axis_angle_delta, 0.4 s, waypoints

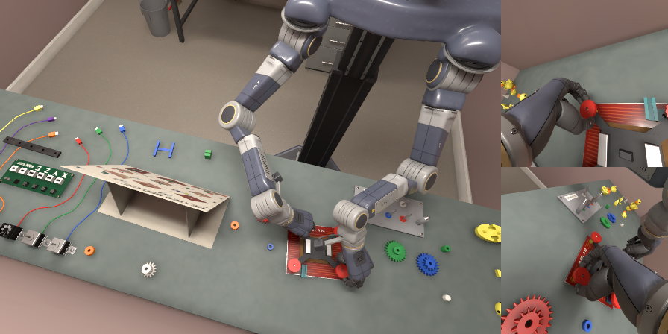R 496 -52 46, 0 -1 -100, -23 97 -1, 36, tips 15 22 124, 24 71 126, 6 73 125, -10 40 62, -21 39 56. L 586 123 46, 0 0 -100, -73 -68 0, 36, tips 16 -21 124, 24 -72 125, 6 -71 125, -10 -40 62, -21 -39 56. Base. Camera 789 -143 921, -45 -12 -88, -32 95 3

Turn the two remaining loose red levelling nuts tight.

right position: -0.1 0.0 -0.1; rotation: 0.00 0.00 -1.00 49.6; gripper: 2.0; thumb: 0.2 1.5 -0.3; index: -0.1 -0.9 -0.2; middle: 0.0 -0.8 -0.2; ring: 0.0 0.1 -0.5; little: 0.0 0.1 -0.3
left position: -0.1 0.0 0.1; rotation: -0.01 0.00 -1.00 49.7; gripper: 2.1; thumb: 0.0 -1.5 -0.3; index: -0.1 0.9 -0.2; middle: 0.0 0.7 -0.2; ring: 0.0 0.0 -0.4; little: 0.0 -0.1 -0.3
base: 0.0 0.0 0.0
